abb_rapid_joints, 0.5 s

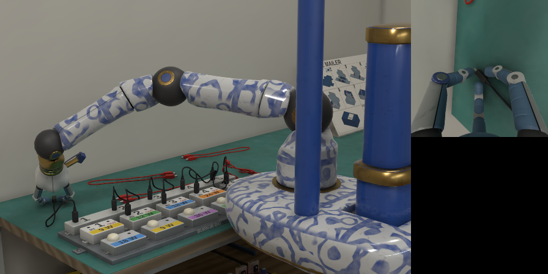R joints -24 77 38 53 -89 67 -71, 681 314 18, 59 -32 -74, -64 37 -67, 25, tips 0 -21 146, 19 8 146, -18 9 146. Torso joints 491. Base. Camera -844 1162 599, 71 -66 -24, -68 -73 -2
MoveAbsJ [-24.2,77.2,37.6,52.9,-89.2,67.0,-71.2], vmax, fine, tool0;
g_MoveTo 25.3;
Set_thumb [0.0,-21.4,146.2];
Set_index [18.7,8.3,145.8];
Set_middle [-18.2,8.5,145.9];
Set_torso [490.7];
Set_base [0.0,0.0,0.0];

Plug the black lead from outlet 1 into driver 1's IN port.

MoveAbsJ [-24.3,77.9,37.3,52.3,-89.3,66.6,-71.1], vmax, fine, tool0;
g_MoveTo 9.1;
Set_thumb [0.0,-11.4,147.0];
Set_index [11.8,6.9,146.8];
Set_middle [-10.5,6.2,146.8];
Set_base [0.0,-0.2,0.0];
